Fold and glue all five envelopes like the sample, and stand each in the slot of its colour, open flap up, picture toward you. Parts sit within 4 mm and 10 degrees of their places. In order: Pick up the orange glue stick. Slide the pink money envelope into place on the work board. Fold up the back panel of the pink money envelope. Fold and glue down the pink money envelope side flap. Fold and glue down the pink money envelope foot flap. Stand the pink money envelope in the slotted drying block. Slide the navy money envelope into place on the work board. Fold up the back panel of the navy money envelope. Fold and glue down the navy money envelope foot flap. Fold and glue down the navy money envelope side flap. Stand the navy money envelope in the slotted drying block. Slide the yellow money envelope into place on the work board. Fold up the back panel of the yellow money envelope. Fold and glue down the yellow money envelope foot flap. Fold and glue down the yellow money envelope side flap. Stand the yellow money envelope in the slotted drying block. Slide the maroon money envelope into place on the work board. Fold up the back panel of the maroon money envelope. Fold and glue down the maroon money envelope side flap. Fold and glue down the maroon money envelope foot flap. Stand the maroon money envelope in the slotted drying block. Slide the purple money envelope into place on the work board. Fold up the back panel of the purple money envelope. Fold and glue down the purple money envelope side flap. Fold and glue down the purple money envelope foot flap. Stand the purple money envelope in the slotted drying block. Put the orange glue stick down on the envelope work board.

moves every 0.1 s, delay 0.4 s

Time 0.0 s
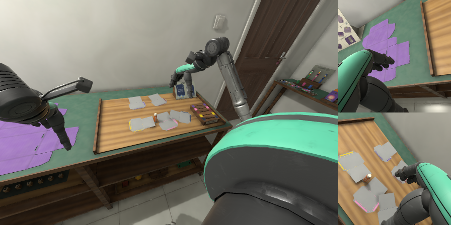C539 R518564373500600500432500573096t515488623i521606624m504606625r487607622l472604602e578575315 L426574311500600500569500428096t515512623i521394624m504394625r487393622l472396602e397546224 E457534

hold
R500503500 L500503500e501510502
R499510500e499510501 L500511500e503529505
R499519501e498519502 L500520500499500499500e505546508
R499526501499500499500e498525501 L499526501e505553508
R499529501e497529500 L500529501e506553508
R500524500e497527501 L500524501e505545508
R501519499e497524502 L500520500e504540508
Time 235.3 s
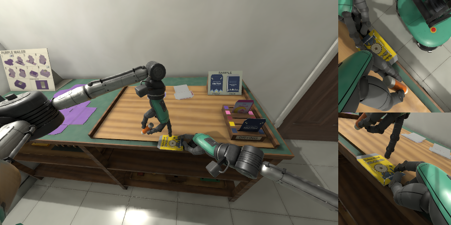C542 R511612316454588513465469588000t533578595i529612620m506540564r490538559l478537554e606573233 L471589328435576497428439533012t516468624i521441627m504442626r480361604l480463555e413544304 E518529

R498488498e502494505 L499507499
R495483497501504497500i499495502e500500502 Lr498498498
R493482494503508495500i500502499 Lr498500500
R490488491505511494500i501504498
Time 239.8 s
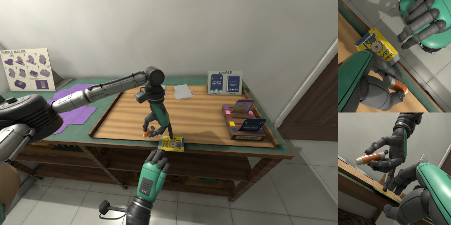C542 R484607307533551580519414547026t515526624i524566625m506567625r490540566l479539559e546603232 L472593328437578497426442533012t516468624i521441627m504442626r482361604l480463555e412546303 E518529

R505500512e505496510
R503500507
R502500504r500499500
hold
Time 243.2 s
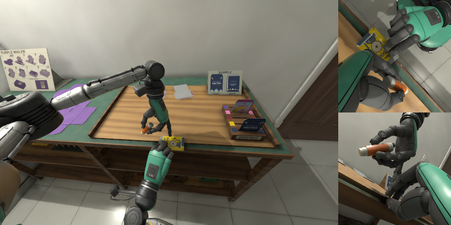C542 R488606317532549581518413546000t516540623i524551625m507553624r490540561l479540555e547601236 L470587328435576497427440533012t516468624i521441627m504442626r480361604l480463555e412544304 E518529

R500473500t506533481i494481490m499481488r499501498e500497507 L478491506
R500489500 L492497503
L499500501
R500500500i494480489r500502499l500501499
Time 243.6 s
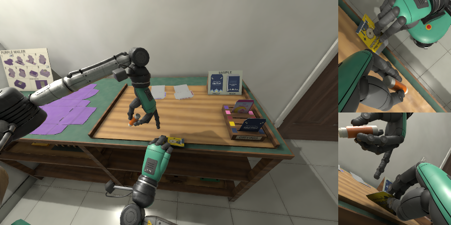C542 R488596317532550580518414547000t515541622i524551625m506553624r491540558l479541552e548601237 L458578331435576496428440533012t516468624i521441627m504442626r480362605l480463555e406540300 E518529

R501499500
R508486503498497505500e512497506
R516471506495493512500e522495508
R521463508493491515500e526493509
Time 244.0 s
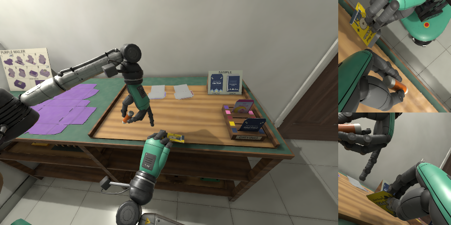C542 R488591317532551580519414547000t515542622i524551625m506553624r490541557l478541552e548600238 L454577332435576496428439533012t516468624i521441627m504442626r480362605l480463555e403539299 E518529

R522462508492491515500e523494507
R521462508493491515500e518496504
R521462508494491515500e514497502
R522465509494491515500e512497502 L504500501502501497500
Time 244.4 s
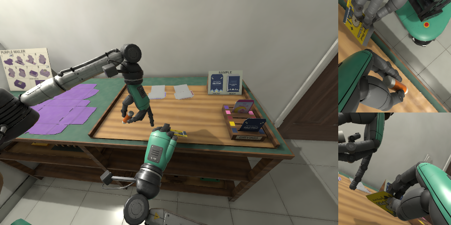C542 R492583319521557579525418552000t515542622i524551625m506553624r490543556l478542551e553599240 L454577332435576496428439533012t516468624i521441627m504442626r480362605l480463555e403539299 E518529

R523469509493491515500e511497502 L508501502504502493500
R523476510493491515500e514496501 L510501503505502491500
R524483510493492515500e525491503 L510501503505502491500
R525490510493492515500t505532482m499480488e534488502 L509502503505502491500
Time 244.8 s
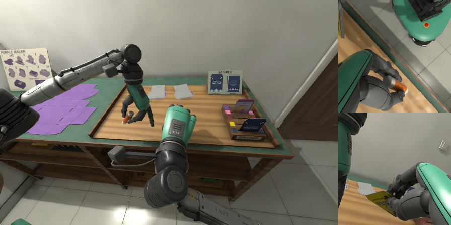C542 R500567322496567574534431564000t515542622i524551625m506553624r490543556l478542551e561597243 L454577332435576497428439533012t516468624i521441627m504442626r480362605l480463555e403539299 E518529

R526495511493491515500e530492495 L509502503505502491500
R526497511493491515500 L510502503505502491500
R526498511493491515500 L510501503505502491500
R525498511493491515500 L509502503505502491500
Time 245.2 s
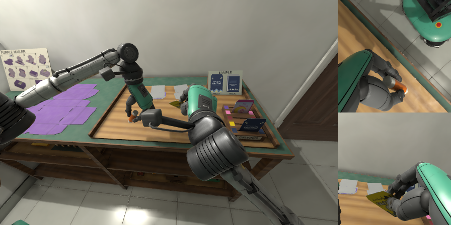C542 R509558326472571565538446575000t515542622i524551625m506553624r490543556l478542551e568594244 L459578334445583504422446531012t516468624i521441627m504442626r480362605l480463555e401539297 E518529

R525498512493491516500 L509502503505502491500
R526498512493491516500 L509502504505502491500
R526498511493491515500 L510502503505502492500
R525498511493491515500 L509502503505502492500
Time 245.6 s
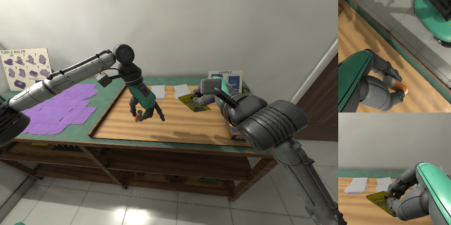C542 R519557331449568553538463585000t515541622i524551625m506552625r490543556l478542551e578592240 L464579336456589512416455530012t516468624i521441627m504442626r480362605l480463555e399540295 E518529

R525498512493491515500 L509502503505502491500
R526498512493491515500 L509502503505502491500
R528499511493491515500 L509503503505502491500
R537501508493492514500 L509502503506502491500
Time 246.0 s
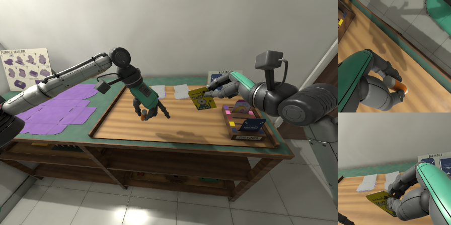C542 R529556335428558538532480592000t515541622i524551625m506552625r490543556l478542551e584591237 L468580338468593520412463530012t516468624i521441627m504442626r480362605l480463555e396541293 E518529

R547503504495494511500 L509502503506502491500
R553504500497497506500i494479488m498480486 L510502503505502491500
R554506496 L510503503505502491500
R552511494 L509503503505502491500
